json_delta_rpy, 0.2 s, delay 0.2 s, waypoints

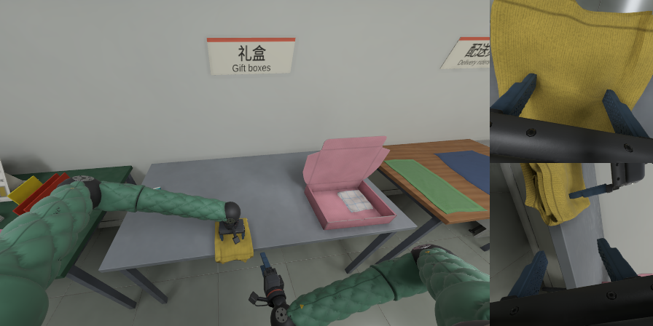R 427 -110 39, 95 15 -29, 29 2 96, 69. L 556 21 23, 0 0 -100, -1 100 0, 91. Base. Camera 147 -9 820, 78 -6 -62, -8 -100 0

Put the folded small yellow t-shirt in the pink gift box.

{"right": {"position": {"x": -10.8, "y": 33.6, "z": -28.8}, "rotation": {"roll": 0.7, "pitch": -15.3, "yaw": -0.1}}, "left": {"position": {"x": -0.6, "y": 0.0, "z": -1.5}, "rotation": {"roll": 0.2, "pitch": 0.0, "yaw": -0.1}}, "base": {"forward": -0.1, "left": 0.1, "turn_left": 0.0}}
